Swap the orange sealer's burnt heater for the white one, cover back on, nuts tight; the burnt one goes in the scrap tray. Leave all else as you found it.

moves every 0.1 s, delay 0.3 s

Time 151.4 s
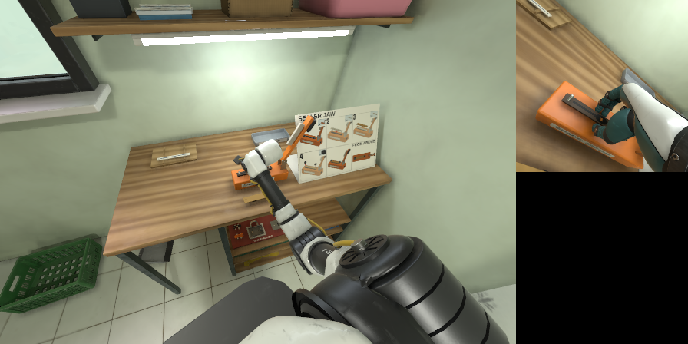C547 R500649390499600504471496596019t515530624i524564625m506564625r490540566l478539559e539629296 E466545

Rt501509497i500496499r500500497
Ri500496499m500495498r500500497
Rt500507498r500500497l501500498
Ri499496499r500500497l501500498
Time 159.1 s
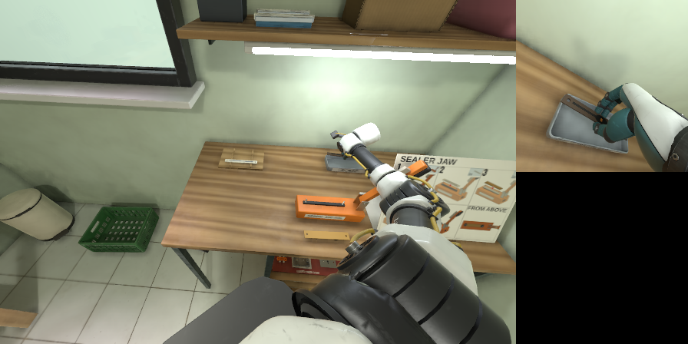C547 R606646413508600503527495596014t515532624i524561625m506561625r490543556l478541551e590592307 E466545

R506523498
R501518498
R499512498
R499507498
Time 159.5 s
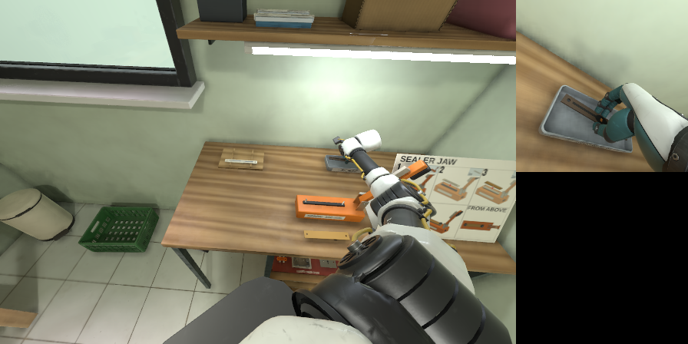C547 R611655413508600502527496596014t515532624i524561625m506561625r490543556l478541551e586595309 E466545

R499502498
hold
R499498497
hold
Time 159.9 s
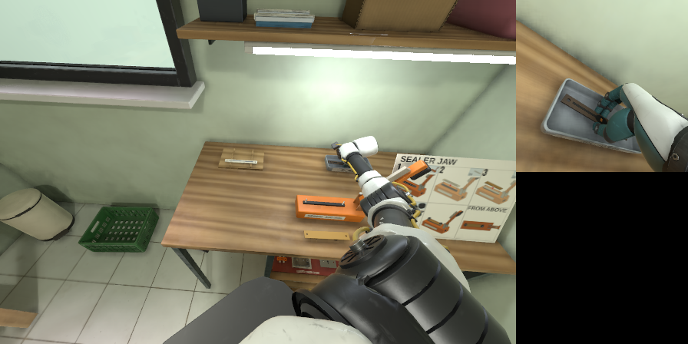C547 R611660413508600503527495596014t515532624i524561625m506561625r490543556l478541551e581598311 E466545

hold
R499497498
hold
R499497498499500500500t501504499i500497499m500497499
Rt500499500i500499500m500499500
R499497498499500500500t500498500i500502500m500502500
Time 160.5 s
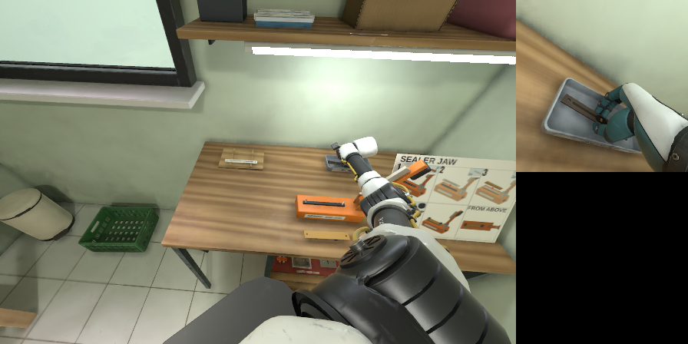C547 R611660413508600503527495596014t515532624i524561625m506561625r490543556l478541551e581599311 E466545

Rt500496500i500505500m500505500
hold
Ri500502500r500499502l500499502
Ri500501500r500498504
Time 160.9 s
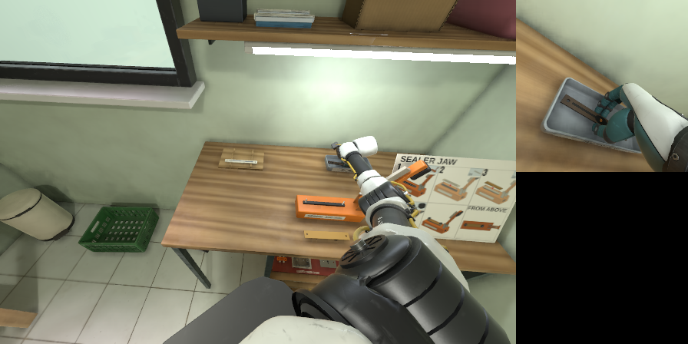C547 R611660413508600501527497596017t515530625i524562625m506562625r490543556l478541551e581598311 E466545

R499494498t500498500i500502500m500502500r500499503l500498505
R499488498r500499506
R498477498
R496467497r500500504l501500502
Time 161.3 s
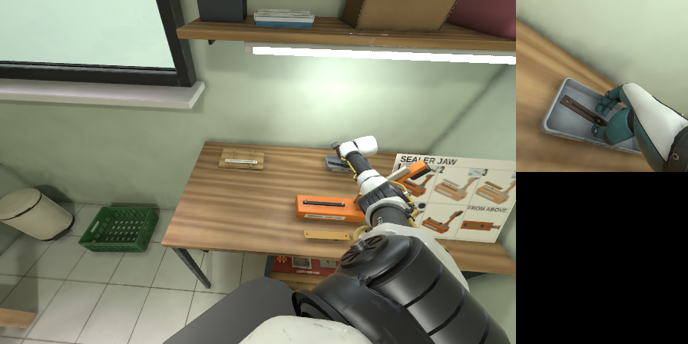C547 R611660413508600501527497596023t515527625i524565625m506566625r490541559l478540553e580598312 E466545

R485464497r500500502l501500502
R466469496500499501500r500500502
R448478495500498501500l500500502
R440487495501498501500
